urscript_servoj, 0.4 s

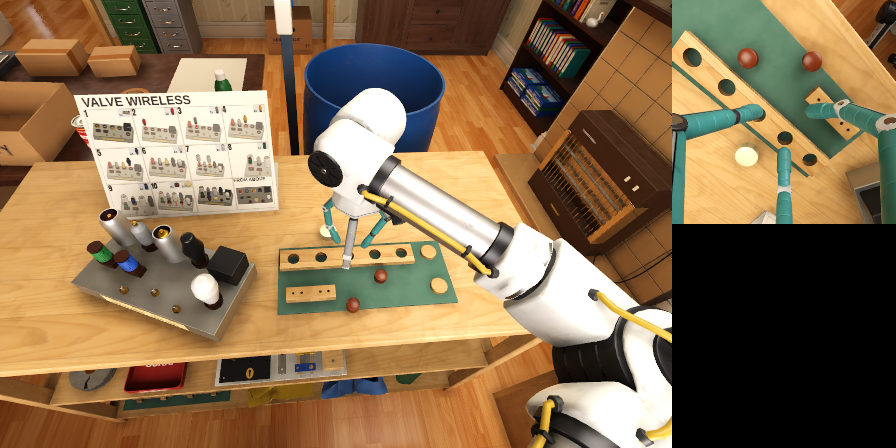R joints 112 85 -99 111 95 -98 -53, 460 -519 137, 0 1 -100, 18 98 1, 50, tips 0 -31 200, 28 16 199, -27 16 199. Torso joints 330. Base. Camera 185 -302 674, 50 -33 -80, -50 -87 4
servoj([1.9555, 1.4860, -1.7275, 1.9443, 1.6591, -1.7171, -0.9283])
rq_move(182)
set_thumb([0.000, -0.031, 0.200])
set_index([0.028, 0.016, 0.199])
set_middle([-0.027, 0.016, 0.199])
set_torso([0.330])
set_base([0.000, 0.000, 0.0000])

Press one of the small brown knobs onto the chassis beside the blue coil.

servoj([1.8345, 1.6152, -1.7795, 1.8977, 1.5531, -1.5790, -1.2021])
rq_move(181)
set_base([0.000, 0.000, -0.0001])
